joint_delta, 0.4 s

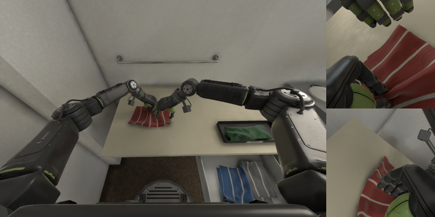R joints 84 31 -95 94 103 -49 -32, 460 -6 880, 0 1 -100, 4 100 1, 57, tips 15 11 124, 21 83 125, 4 83 125, -13 83 122, -28 85 109. L joints 70 21 -82 52 110 -62 -70, 571 76 796, 0 0 -100, -1 100 0, 1, tips 14 -32 125, 21 -47 124, 5 -48 125, -13 -47 122, -28 -49 110. Torso joints 392. Base. Head 0 49. Camera 101 0 1359, 66 0 -75, 0 -100 0

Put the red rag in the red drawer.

R502484501493495500509501t500500500i500501500m500500500r500500500 L503505502510499496507499t504465485i498516492m499509496r500500500l500500500 B500500500
